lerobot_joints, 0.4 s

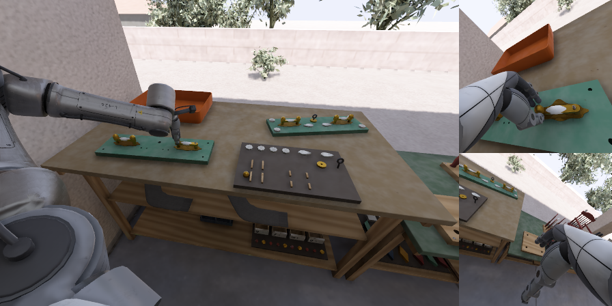R joints 15 136 -14 127 109 -36 36, 501 -451 255, 0 0 -100, 100 0 0, 104, tips 9 -10 133, 25 112 135, 7 113 135, -11 113 131. L joints 82 100 -99 125 53 -68 104, 556 530 68, 0 -1 -100, -67 -74 0, 22, tips 15 -31 134, 25 -70 136, 7 -70 135, -11 -43 71. Torso joints 572. Base. Head 29 39. Camera 128 43 482, 68 38 -63, 49 -87 0
{"right_j1.pos": 15.4, "right_j2.pos": 136.3, "right_j3.pos": -13.8, "right_j4.pos": 127.0, "right_j5.pos": 109.3, "right_j6.pos": -36.3, "right_j7.pos": 35.6, "right_grip.pos": 100, "right_thumb_x.pos": 8.8, "right_thumb_y.pos": -10.0, "right_thumb_z.pos": 133.1, "right_index_x.pos": 24.9, "right_index_y.pos": 112.2, "right_index_z.pos": 134.9, "right_middle_x.pos": 6.5, "right_middle_y.pos": 112.7, "right_middle_z.pos": 135.3, "right_ring_x.pos": -11.4, "right_ring_y.pos": 113.1, "right_ring_z.pos": 131.3, "left_j1.pos": 81.7, "left_j2.pos": 99.8, "left_j3.pos": -99.1, "left_j4.pos": 124.6, "left_j5.pos": 52.6, "left_j6.pos": -68.0, "left_j7.pos": 103.6, "left_grip.pos": 21, "left_thumb_x.pos": 15.4, "left_thumb_y.pos": -31.3, "left_thumb_z.pos": 134.4, "left_index_x.pos": 25.2, "left_index_y.pos": -69.6, "left_index_z.pos": 135.7, "left_middle_x.pos": 6.8, "left_middle_y.pos": -70.0, "left_middle_z.pos": 135.2, "left_ring_x.pos": -10.8, "left_ring_y.pos": -43.4, "left_ring_z.pos": 70.9, "t1.pos": 572.0, "forward.pos": 0.0, "left.pos": 0.0, "turn_left.pos": 0.0, "pan.pos": 29.4, "tilt.pos": 38.6}

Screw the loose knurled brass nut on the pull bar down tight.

{"right_j1.pos": 15.7, "right_j2.pos": 136.3, "right_j3.pos": -14.0, "right_j4.pos": 127.0, "right_j5.pos": 109.5, "right_j6.pos": -36.4, "right_j7.pos": 35.5, "right_grip.pos": 100, "right_thumb_x.pos": 8.8, "right_thumb_y.pos": -9.9, "right_thumb_z.pos": 133.1, "right_index_x.pos": 24.9, "right_index_y.pos": 112.2, "right_index_z.pos": 134.9, "right_middle_x.pos": 6.5, "right_middle_y.pos": 112.7, "right_middle_z.pos": 135.4, "right_ring_x.pos": -11.4, "right_ring_y.pos": 113.1, "right_ring_z.pos": 131.4, "left_j1.pos": 85.5, "left_j2.pos": 90.2, "left_j3.pos": -98.7, "left_j4.pos": 119.5, "left_j5.pos": 65.8, "left_j6.pos": -91.0, "left_j7.pos": 131.8, "left_grip.pos": 21, "left_thumb_x.pos": 15.4, "left_thumb_y.pos": -30.8, "left_thumb_z.pos": 134.4, "left_index_x.pos": 25.2, "left_index_y.pos": -69.6, "left_index_z.pos": 135.7, "left_middle_x.pos": 6.8, "left_middle_y.pos": -69.3, "left_middle_z.pos": 135.2, "left_ring_x.pos": -10.8, "left_ring_y.pos": -43.6, "left_ring_z.pos": 70.6, "t1.pos": 571.6, "forward.pos": 0.0, "left.pos": 0.1, "turn_left.pos": 0.0, "pan.pos": 29.3, "tilt.pos": 38.7}
